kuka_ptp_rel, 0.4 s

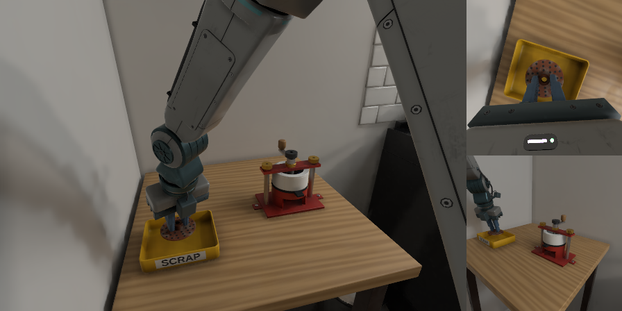R joints -3 24 23 117 -26 22 23, 534 198 66, 32 13 -94, 38 -92 0, 21. Torso joints 454. Camera 93 159 407, 90 -18 -41, -22 -98 -4

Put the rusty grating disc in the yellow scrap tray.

PTP_REL {A1 -4.45, A2 3.45, A3 -5.37, A4 1.36, A5 -3.63, A6 -5.37, A7 3.75}
GRIP(10.9)
